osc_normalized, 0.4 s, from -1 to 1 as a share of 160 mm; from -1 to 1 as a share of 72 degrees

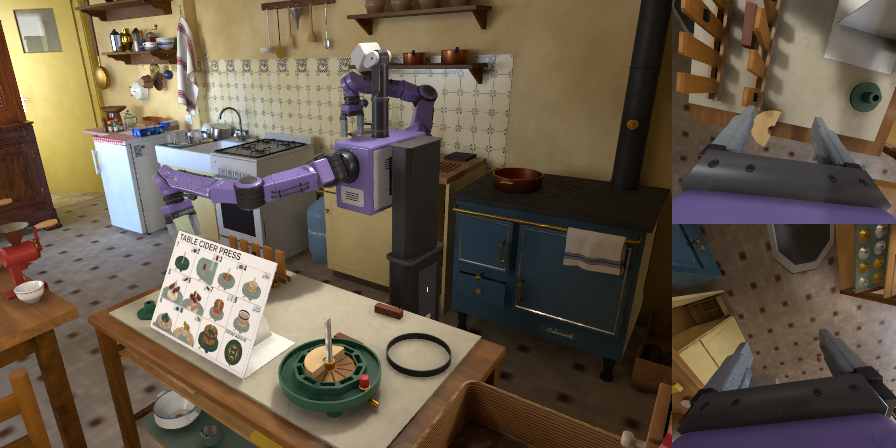R 370 -206 422, 0 0 -100, 0 100 0, 94. L 417 619 183, -26 -5 -96, -13 99 -2, 78. Base. Camera -1051 1381 794, 65 -67 -35, -73 -69 -4

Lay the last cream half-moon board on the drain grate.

[0.000, 0.000, 0.000, 0.000, 0.000, 0.000, -1.00, 0.393, -0.153, -0.423, -0.008, 0.015, -0.122, -0.67, 0.000, 0.000, 0.000]
